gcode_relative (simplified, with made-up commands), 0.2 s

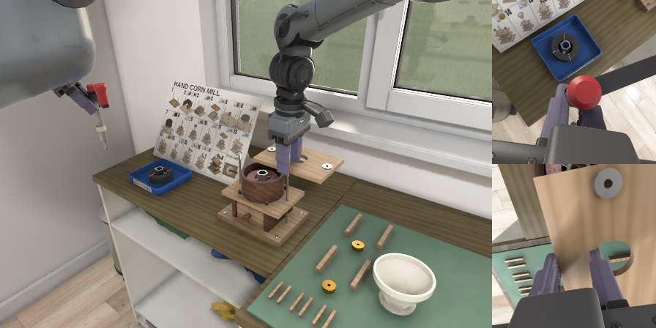R 377 -333 984, 0 0 -100, 94 -35 0, 34. L 453 239 1044, 23 -52 -82, -91 -42 0, 15. Base. Camera -299 -462 1366, 83 28 -49, 30 -95 -3

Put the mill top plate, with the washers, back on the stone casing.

T1 G91 G1 X4.0 Y25.9 Z-1.2 A0.0 B0.0 C0.0 S0.6
T2 G91 G1 X0.0 Y0.0 Z0.0 A0.0 B0.0 C0.0 S0.0
